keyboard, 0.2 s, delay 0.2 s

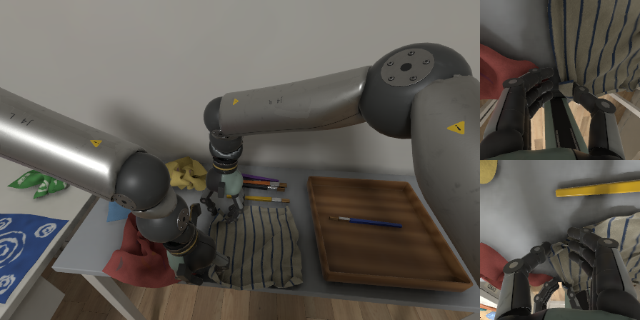R -46 524 391, -7 99 -14, 99 6 -10, 26, tips 0 -23 145, 23 21 147, 0 21 147, -23 21 146. L -70 527 235, 20 98 9, 98 -19 -9, 22, tips 0 21 145, 23 -19 147, 0 -19 147, -23 -19 147. Base. Camera 552, 0 65 76, 100 0 0

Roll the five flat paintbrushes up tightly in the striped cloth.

R> a8 w2 i2 j2 L> a7 r2 w2 j8
